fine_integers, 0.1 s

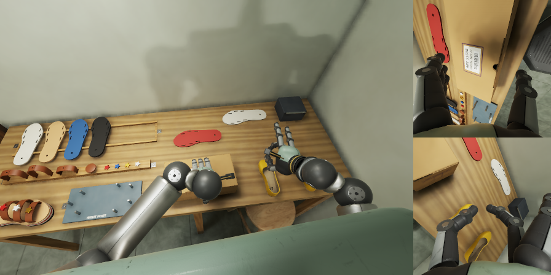R 432 -305 1001, 69 10 -72, 67 -46 58, 15, tips 0 -17 145, 23 103 129, 0 15 147, -23 103 129. L 395 -48 940, 42 -1 -91, -91 2 -42, 126, tips 0 76 145, 23 -74 147, 0 -74 147, -23 -74 146. Base. Head -10 56. Camera 122 -16 1630, 55 -9 -83, -17 -99 0
43197,-30452,100074,22384,14254,9832,1504,0,-1734,14463,2303,10271,12885,0,1540,14657,-2303,10285,12899,39493,-4813,93991,-19613,20083,-4347,12610,0,7615,14497,2303,-7410,14672,0,-7398,14660,-2303,-7372,14641,0,0,0,-1730,9760

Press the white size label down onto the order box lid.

43562,-31053,100358,22667,14019,9942,1491,0,-1720,14465,2303,10276,12879,0,1586,14668,-2303,10245,12934,39407,-4549,91292,-19688,20109,-4297,12610,0,7601,14505,2303,-7363,14687,0,-7391,14666,-2303,-7354,14657,0,1,2,-1720,9754
